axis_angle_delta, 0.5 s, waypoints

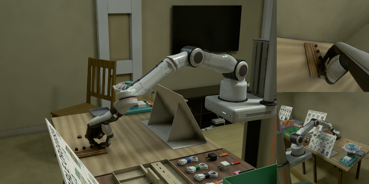R 890 113 15, 5 -3 -100, 78 -62 6, 1, tips 24 49 154, 26 80 157, 9 62 98, -14 57 87, -30 56 78. Base. Camera 1097 1403 631, -29 -92 -26, -95 31 -1

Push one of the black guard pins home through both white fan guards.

position: -0.2 -0.3 1.5; gripper: 0.0; thumb: 0.0 0.3 -0.1; index: 0.1 -0.4 -0.1; middle: 0.0 0.1 -0.7; ring: -0.1 0.3 -0.5; little: 0.0 0.2 -0.5
base: 0.0 0.0 0.0
